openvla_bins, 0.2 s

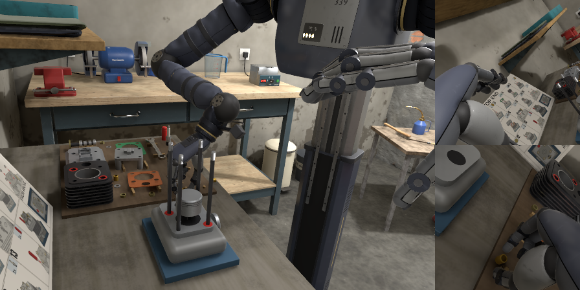R -83 106 816, -7 93 37, -89 10 -45, 12, tips 15 28 124, 15 66 125, 7 43 74, -10 40 66, -22 39 60. L 132 -3 298, -57 53 63, 56 81 -18, 96, tips 15 12 123, 21 -106 124, 4 -106 125, -13 -107 122, -28 -104 102. Base. Camera 1286, 7 -93 -36

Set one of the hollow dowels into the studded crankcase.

127 128 129 128 128 128 14 128 132 128 128 124 128 128 128 128 128 128 128 128 128 128 128 128 128 128 128 128 255 128 128 128 128 128 128 128 128 128 128 128 128 128 128 128 128 128 128
